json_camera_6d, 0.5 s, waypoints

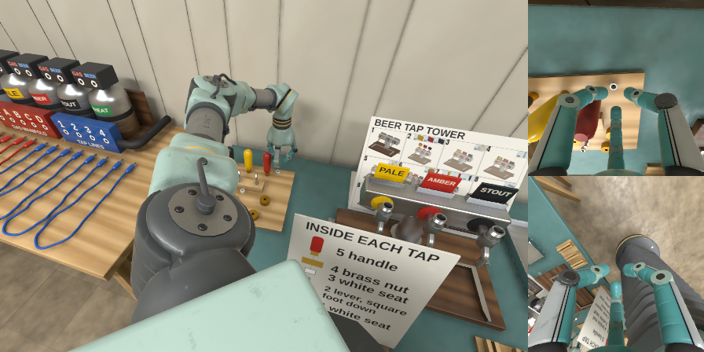R 444 330 79, 0 72 70, -97 18 -19, 24, tips 0 -20 147, 17 10 147, -17 10 146. L 57 -55 904, 0 72 69, 97 -16 16, 28, tips 0 22 146, 19 -11 147, -19 -11 147. Base. Head 67 44. Camera 664, 0 -72 -70
{"right": {"position": [0.444, 0.330, 0.079], "rotation": [0.260, 0.672, -0.694, -0.966, 0.181, -0.187], "gripper": 0.024, "thumb": [0.000, -0.020, 0.147], "index": [0.017, 0.010, 0.147], "middle": [-0.017, 0.010, 0.146]}, "left": {"position": [0.057, -0.055, 0.904], "rotation": [-0.229, -0.676, 0.700, 0.973, -0.161, 0.163], "gripper": 0.028, "thumb": [0.000, 0.022, 0.146], "index": [0.019, -0.011, 0.147], "middle": [-0.019, -0.011, 0.147]}, "base": [0.000, 0.000, 0.000], "head": [1.162, 0.770]}

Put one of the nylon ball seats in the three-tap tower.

{"right": {"position": [0.444, 0.331, 0.079], "rotation": [0.260, 0.675, -0.691, -0.966, 0.184, -0.184], "gripper": 0.023, "thumb": [0.000, -0.020, 0.147], "index": [0.016, 0.010, 0.146], "middle": [-0.016, 0.010, 0.146]}, "left": {"position": [0.052, -0.022, 0.937], "rotation": [-0.147, -0.689, 0.710, 0.989, -0.102, 0.105], "gripper": 0.018, "thumb": [0.000, 0.016, 0.146], "index": [0.015, -0.008, 0.147], "middle": [-0.015, -0.009, 0.147]}, "base": [0.000, 0.000, -0.001], "head": [1.160, 0.770]}
